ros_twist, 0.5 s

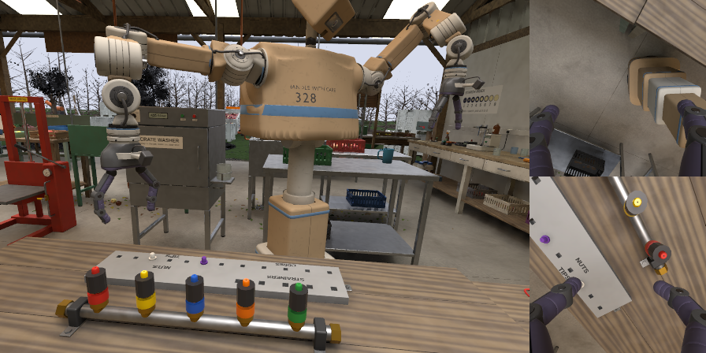R 233 -594 1061, 0 -1 -100, 44 -90 1, 80, tips 0 -48 146, 0 48 146. L 302 359 1261, 0 0 -100, 0 -100 0, 126, tips 0 75 146, 0 -74 147. Base. Camera 848 -580 1275, -87 44 -23, 44 90 4

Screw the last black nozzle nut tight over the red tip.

right_twist: {linear: {x: -0.012, y: 0.020, z: 0.000}, angular: {x: -0.01, y: 0.00, z: 0.00}}
right_gripper: {position: 0.079}
right_thumb: {thumb_x: 0.000, thumb_y: 0.000, thumb_z: 0.000}
right_index: {index_x: 0.000, index_y: 0.000, index_z: 0.000}
left_twist: {linear: {x: 0.002, y: -0.001, z: 0.000}, angular: {x: 0.00, y: 0.00, z: 0.00}}
left_gripper: {position: 0.126}
left_thumb: {thumb_x: 0.000, thumb_y: 0.000, thumb_z: 0.000}
left_index: {index_x: 0.000, index_y: 0.000, index_z: 0.000}
cmd_vel: {linear: {x: 0.000, y: 0.000}, angular: {z: 0.000}}
